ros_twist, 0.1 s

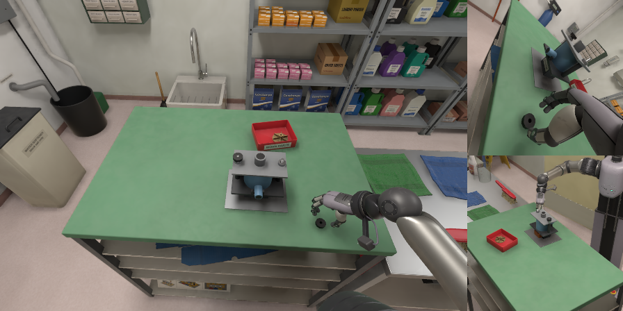R 297 -369 48, 1 0 -100, 93 36 1, 39, tips 12 14 104, 20 65 105, 6 65 105, -8 34 55. Base. Head -22 48. Camera 122 -32 619, 62 -25 -74, -38 -93 0

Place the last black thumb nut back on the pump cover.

twist: {linear: {x: 0.000, y: 0.000, z: 0.000}, angular: {x: 0.02, y: -0.01, z: 0.07}}
gripper: {position: 0.039}
thumb: {thumb_x: 0.000, thumb_y: 0.000, thumb_z: 0.000}
index: {index_x: 0.000, index_y: 0.000, index_z: 0.000}
middle: {middle_x: 0.000, middle_y: 0.000, middle_z: 0.000}
ring: {ring_x: 0.000, ring_y: 0.000, ring_z: 0.000}
cmd_vel: {linear: {x: 0.000, y: 0.000}, angular: {z: 0.00}}
head: {pan: 0.00, tilt: 0.00}
